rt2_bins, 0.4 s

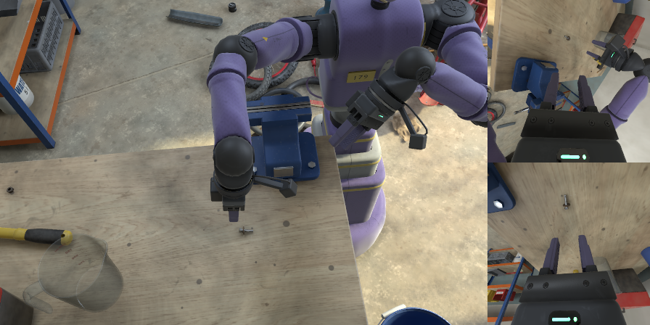R 433 -337 125, 1 -10 -99, 100 -3 1, 30. L 355 -126 204, 32 -67 -67, 28 -61 74, 30. Camera 809 -273 874, -54 -5 -84, 5 100 -8

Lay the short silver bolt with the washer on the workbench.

0 128 128 131 128 128 128 141 128 128 128 128 128 128 142
